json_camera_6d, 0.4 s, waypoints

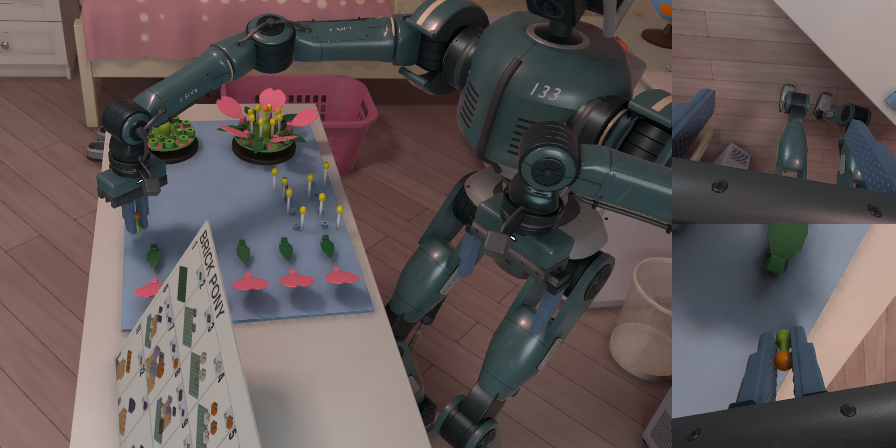R -357 -1 1275, -10 78 61, -66 41 -63, 13. L 210 90 901, -10 78 61, -63 -52 57, 110. Base. Camera 858, 10 -78 -61
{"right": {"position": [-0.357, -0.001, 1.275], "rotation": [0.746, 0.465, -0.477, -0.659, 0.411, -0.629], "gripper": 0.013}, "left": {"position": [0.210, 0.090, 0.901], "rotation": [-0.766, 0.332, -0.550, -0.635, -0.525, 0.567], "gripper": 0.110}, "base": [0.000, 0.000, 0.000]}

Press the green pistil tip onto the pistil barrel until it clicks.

{"right": {"position": [-0.357, -0.117, 1.367], "rotation": [0.745, 0.465, -0.479, -0.660, 0.407, -0.632], "gripper": 0.000}, "left": {"position": [0.210, 0.089, 0.901], "rotation": [-0.766, 0.332, -0.550, -0.635, -0.524, 0.568], "gripper": 0.110}, "base": [0.000, 0.000, 0.000]}
